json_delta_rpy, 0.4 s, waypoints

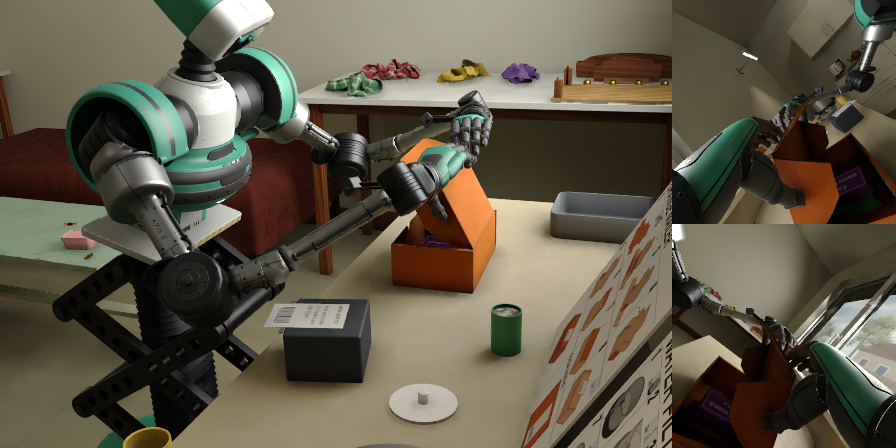R 547 57 915, 12 70 -70, -2 71 70, 83, tips 16 -2 124, 21 96 125, 4 97 125, -13 97 121, -28 97 106. L 539 194 918, 20 -69 -70, -6 70 -71, 83, tips 14 2 125, 21 -96 125, 4 -97 125, -13 -96 122, -28 -97 106. Base. Camera 898 -1151 1311, -40 85 -34, 91 41 -6

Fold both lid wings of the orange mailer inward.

{"right": {"position": {"x": -27.1, "y": -3.3, "z": -23.1}, "rotation": {"roll": 0.3, "pitch": -3.0, "yaw": 4.1}, "grip": 0.81, "thumb": {"thumb_x": 3.1, "thumb_y": 4.9, "thumb_z": 1.0}, "index": {"index_x": -0.5, "index_y": -1.1, "index_z": -0.1}, "middle": {"middle_x": 0.0, "middle_y": -0.2, "middle_z": 0.0}, "ring": {"ring_x": -0.2, "ring_y": -0.2, "ring_z": 0.2}, "little": {"little_x": 0.1, "little_y": -0.5, "little_z": 0.3}}, "left": {"position": {"x": -27.3, "y": 0.5, "z": -22.6}, "rotation": {"roll": 0.3, "pitch": -3.1, "yaw": -4.1}, "grip": 0.81, "thumb": {"thumb_x": 4.2, "thumb_y": -5.4, "thumb_z": 0.6}, "index": {"index_x": 0.0, "index_y": 0.7, "index_z": 0.6}, "middle": {"middle_x": 0.1, "middle_y": -0.3, "middle_z": 0.0}, "ring": {"ring_x": 0.0, "ring_y": -0.2, "ring_z": 0.0}, "little": {"little_x": 0.0, "little_y": -0.1, "little_z": 0.0}}, "base": {"forward": 0.0, "left": -0.1, "turn_left": 0.0}}
